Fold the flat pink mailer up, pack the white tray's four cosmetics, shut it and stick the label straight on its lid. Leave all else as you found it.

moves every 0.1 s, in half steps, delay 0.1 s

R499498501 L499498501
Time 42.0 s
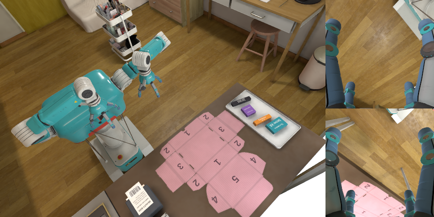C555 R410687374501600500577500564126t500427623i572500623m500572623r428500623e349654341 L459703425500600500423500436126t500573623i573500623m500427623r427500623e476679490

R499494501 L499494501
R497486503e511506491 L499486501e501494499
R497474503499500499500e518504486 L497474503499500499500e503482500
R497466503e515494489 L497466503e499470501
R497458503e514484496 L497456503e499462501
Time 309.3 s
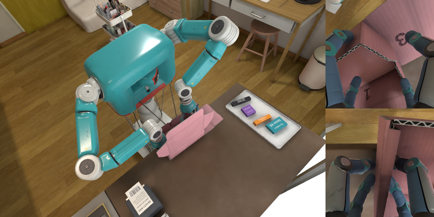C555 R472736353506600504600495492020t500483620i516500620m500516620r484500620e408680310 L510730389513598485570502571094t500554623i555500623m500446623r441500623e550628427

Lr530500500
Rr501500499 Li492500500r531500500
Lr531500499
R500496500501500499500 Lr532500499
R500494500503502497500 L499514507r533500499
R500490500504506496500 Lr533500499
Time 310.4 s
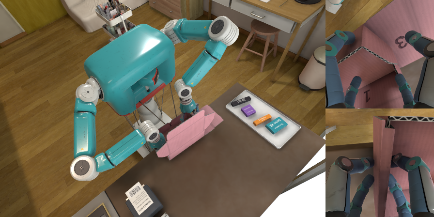C555 R471734353512599509598490484026t500480623i522500623m500519623r477500622e404680310 L510732389511599487570502571094t500554623i549500623m500446623r469500622e550630427

R499498501t500504497i492500497m500492496r509500497 L499496501i505500500r477500502
Rt500508496i486500494m500486493r513500495 Li506500500r474500502
R499500501499500501500t500509496i485500494m500485493r513500495 Li504500499r482500499
R499502501i489500495m500489495
R499502501499500501500i493500498m500493498r508500497
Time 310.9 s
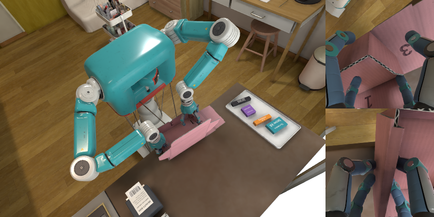C555 R471734353511599508598490484012t500486620i514500620m500512620r484500620e404680310 L510732389509599489570501571094t500554623i553500624m500446623r449500624e551630427

R500502503497500503500r509500497 Li501500500
R501504501496500504500r509500496
R500504500496500504500t500504498i493500497m500494497
R499504501496500504500
R499506501
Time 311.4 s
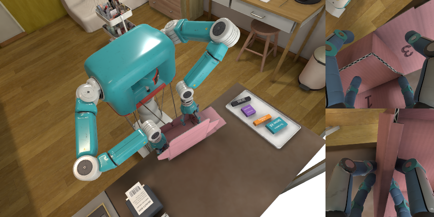C555 R472736353508600505598493484011t500487620i514500621m500512621r485500621e407680310 L510732389509599489570501571094t500554623i554500623m500446623r446500623e551630427

R499508501499500504500
R499510501498500506500
R499510501
R499510501r507499497
hold
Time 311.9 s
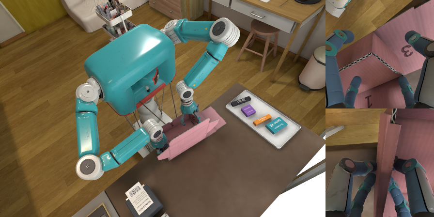C555 R472736353505600503599496484011t500487620i514500620m500511620r485500620e409681311 L510732390509599489570501571094t500554623i554500623m500446623r446500623e551630427

Rr507499497
Rr507499497
Ri493499497r507499497
Rt500506497i489499494m500490495r512499495 L500496500
Rt500516490i476499483m500477484r525499484 L500490500
R499508501t500524481i466500469m500467470r535499470 L500482500
R499506501r536499469 L499468501
R499504501i466499469m500467470 L499460501t500496500i496500500m500504500r504500500
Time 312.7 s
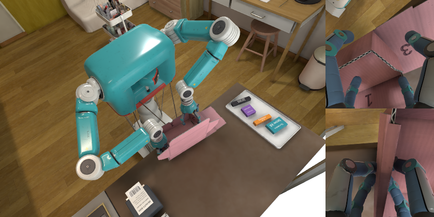C555 R472736353505600503599496484009t500489619i513500619m500511619r485500620e409681311 L510730390510599489570501571094t500554623i554500623m500446623r446500623e551629428

R499502501m500466468 L501458499t500495500i493500500m500507500r508500500
R500500500 L504462496501502501500t500482499i475500498m500525498r526500498
R503498497501498501500 L507474493503504503500t500498500i494500500m500505500r506500500
R505498491500496500500 L512486489504504504500t500503500i504500500m500496500r496500500
R508498488501496499500 L515494486506504505500
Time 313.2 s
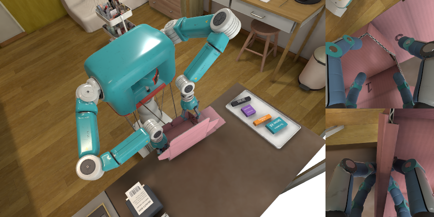C555 R472736352505600503599496485008t500489619i513500619m500511619r485500620e409680311 L512720388508599490571501570070t500544623i540500623m500460623r461500623e552624433

R509498487501496499500 L516498485506504505500
R510498485503494500500 L515498486506504505500i503500500
R510498485503494500500 L516498488506504505500r498500500e506506502
R510498485501496499500 L516498488506506505500e506506502
R508500488501496499500 L515498486504506504500e508516499
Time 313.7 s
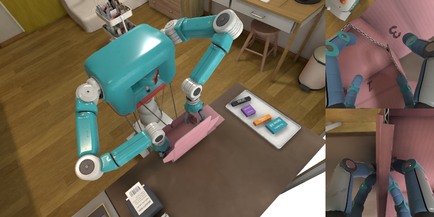C555 R475736349506600505599495489009t500489619i512500619m500512620r486500620e408680310 L516720385503600495574501568086t500550623i550500623m500450623r451500623e555626434

R508500491 L515500486504504504500e508516499
R504498496500498500500 L513498488504504504500
R501498499 L511498491503504503500
L505498494501502501500
hold
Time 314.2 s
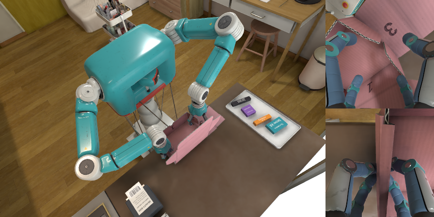C555 R477736347507600505599493491009t500489619i512500619m500512620r487500620e408679310 L520720381499600499577501564086t500550623i550500623m500450623r450500623e556629434

hold
hold
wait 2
R496498502
hold
hold
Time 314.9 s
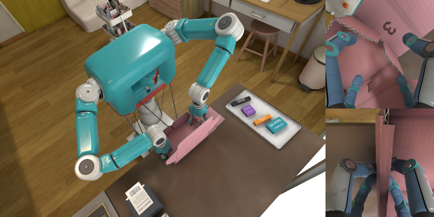C555 R477736347507600505599493491009t500489619i512500619m500512620r487500620e408679310 L520721381499600500577501564086t500550623i550500623m500450623r450500623e556630434

hold
hold
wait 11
L500498500500502500500
L501502501500504500500
L500508503500504500500
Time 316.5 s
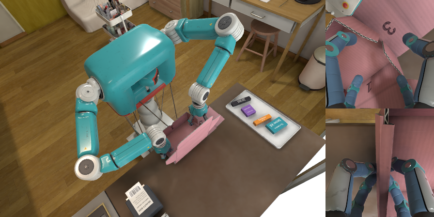C555 R477736347507600505599493491009t500489619i512500619m500512620r487500619e408679310 L520721381499600500577501564086t500550623i550500623m500450623r450500623e556630434

L500512503500504500500
L499516501
L499520501500502500500
L499516501
L499512501
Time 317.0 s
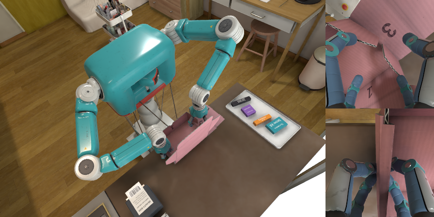C555 R476736347507600505599493491009t500489619i512500619m500512620r487500619e408679310 L520725381498600500579501561086t500550623i550500623m500450623r450500623e557633433

Rt500515489i474500480m500473478r526500480 L499514501500498500500
Rt500500499i493500496m500493495r507500496 L500516503
R500498500501500499500t500488504i510500503m500510502r491500503 L499518504r500500501
R500498500503500497500t500486504i513500504m500513503r488500504 L499520504501498499500i499500501
Rt500486505i514500504m500515504r487500504 L499520504
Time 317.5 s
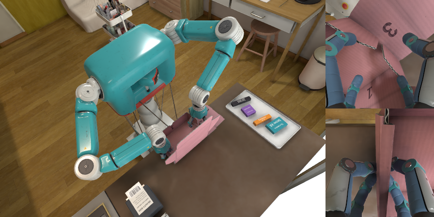C555 R476736347508600506599493491013t500487619i514500620m500513620r486500620e408679310 L519725381498600499579502562086t500550623i550500622m500450623r450500622e557633433

Rt500494502i511500503m500512503r492500502 Li500500501r501500501
R500498500501500499500t500499501i507500502m500508502r498500501 Lt500498500i502500501m500502500r498500501
Rt500502499m500505501r501500500 L500518506i504500501
R500496500501500499500m500499500 Li506500502r494500502
Ri500500499m500496499 Lt500498500i504500502m500502500r496500502
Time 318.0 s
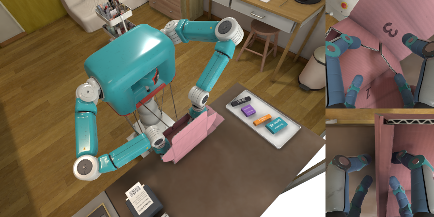C555 R476736347509599507599491491040t500476623i529500624m500529624r475500624e407680310 L519726381499600499578502562083t500548623i543500622m500452623r457500622e557634432

Ri499500499m500495499 L499518504i505500502m500502500r495500502
Ri498500499m500495499 Lt500497500i503500501m500503500r498500501
Ri497500500m500495499 Lt500496499i496500500m500506499r505500500
Ri496500500m500495499 L500520506t500491499i488500499m500514498r512500499
Ri496500499m500495498 Lt500499500i502500501m500501500r498500501
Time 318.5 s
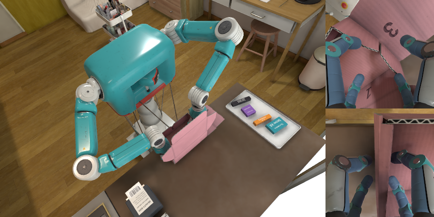C555 R476736347510599507599491491037t500476623i528500624m500527624r476500623e407680310 L519726381499600499578502562077t500545623i543500622m500455623r457500622e557634432

Ri496500499m500495499 L500520506i504500502
Ri496500499m500495499 Li507500502r495500502
Ri496500499m500495499 Li508500502r494500502
Ri496500499 Li509500503r493500503
Rm500495498 Li510500503r492500503
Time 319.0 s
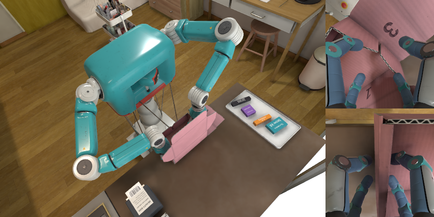C555 R476736347510599507599491491035t500476623i525500624m500525624r476500623e407680310 L519726380499600499578502562074t500544623i539500621m500456623r459500621e557634432

Ri496500498m500496498 Li511500503r491500503
Li512500503r490500503
Ri497500499 Li513500502r489500502
Li515500502r488500502
Li516500502r487500502
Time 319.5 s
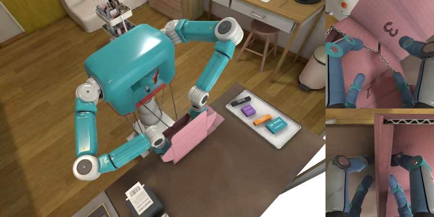C555 R476736347510599507599491491033t500476623i523500623m500523623r476500623e407680310 L519726380499600499578502562075t500544623i539500623m500456623r460500623e556634432

Rm500498500 Li517500502r486500502
Li518500501r485500502
Rm500499500 Li519500501
Li520500501r483500501
Ri499500500 Li521500500
Li522500500r482500501
Rm500500499 Li523500500r481500500
Li523500500r480500500
Li524500499r480500500
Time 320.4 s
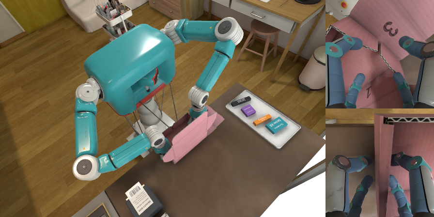C555 R476736347510599507599491491034t500476623i524500623m500523623r476500623e407680310 L519726380499600499578502562075t500544623i541500623m500456623r458500623e557633432

Lr481500500
R500500497 Li523500499r482500500
Rm500500501
R501498499
R501498499i499500500 Lr489500501
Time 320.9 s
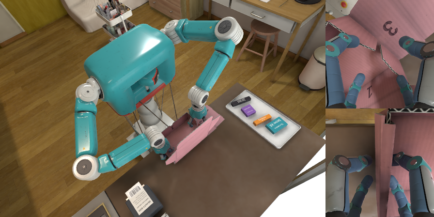C555 R476736347510599507599491491034t500476623i524500623m500524623r476500623e406680310 L519725380499600499578502562075t500544623i546500622m500456623r450500623e556633432

Li520500500r490500501
Li519500500r491500501
Ri499500499 Lr492500501
Lt500498500i503500502m500502500r500500501
Li498500501r504500500
Li497500501r505500500
